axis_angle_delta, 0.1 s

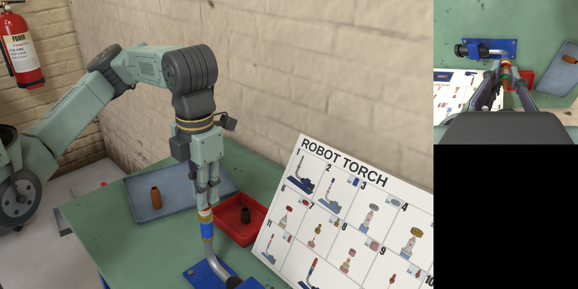R 437 -306 234, 0 0 -100, 32 95 0, 17. Base. Camera -3 -650 673, 71 49 -51, 53 -84 -7

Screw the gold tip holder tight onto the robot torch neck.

position: 0.1 -0.1 -0.1; rotation: 0.00 0.00 -1.00 28.5; gripper: 0.9
base: 0.0 0.0 0.0
